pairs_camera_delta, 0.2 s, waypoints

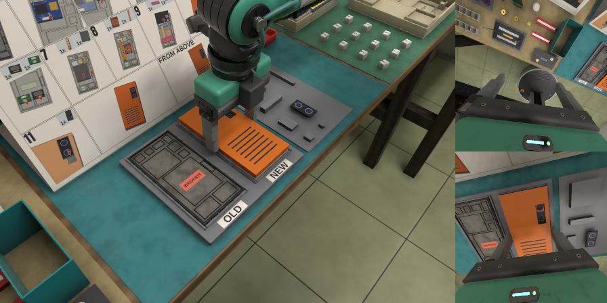R 7 -37 598, -1 64 77, 68 -55 47, 81. L -196 113 208, -1 64 76, 49 -66 56, 110. Camera 467, 1 -64 -77

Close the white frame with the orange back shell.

R: position x=+0 y=+4 z=+5 grip=-5 | L: position x=+0 y=+0 z=+0 rotation rx=+0.0 ry=+0.0 rz=+0.0
